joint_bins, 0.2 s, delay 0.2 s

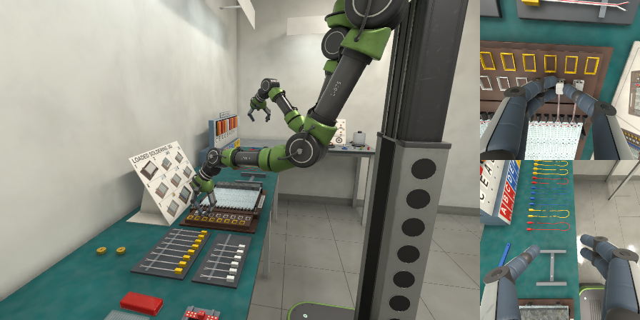R joints 35 9 127 0 -87 126, 445 -562 370, -1 -63 -78, -100 -7 7, 62, tips 0 -40 146, 12 39 146, -12 39 147. L joints -23 16 68 -18 -47 -151, 591 27 43, 0 0 -100, 100 -5 0, 8, tips 0 13 145, 12 -13 146, -12 -12 146. Torso joints 749. Base. Camera 258 905 481, 20 -95 -24, -98 -20 0

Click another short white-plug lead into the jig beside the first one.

128 128 128 128 128 128 126 128 128 128 128 128 128 128 128 128 128 121 145 124 116 135 24 128 128 128 128 128 128 128 128 128 128 128 128 128
